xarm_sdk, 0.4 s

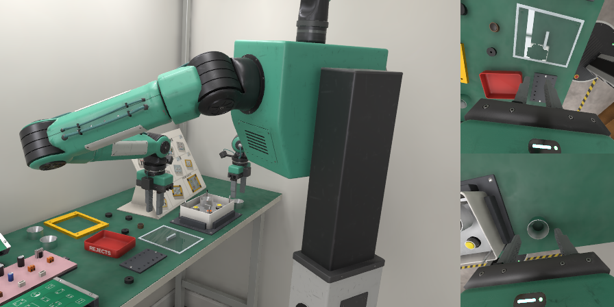R 619 -188 65, 0 0 -100, 50 -87 0, 68. L 425 249 130, 0 0 -100, -87 -49 0, 29. Base. Camera -736 696 635, 83 -51 -24, -51 -86 6
right.set_servo_cartesian([618.9, -188.1, 65.1, -179.9, 0.0, 30.0])
right.set_gripper_position(523)
left.set_servo_cartesian([425.1, 248.6, 130.0, 179.9, -0.1, -60.7])
left.set_gripper_position(227)
base.move(0.0, 0.0, 0.0)

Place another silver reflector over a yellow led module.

right.set_servo_cartesian([620.2, -191.0, 62.3, -180.0, -0.1, 30.1])
left.set_servo_cartesian([425.0, 248.7, 129.9, 180.0, -0.1, -60.7])
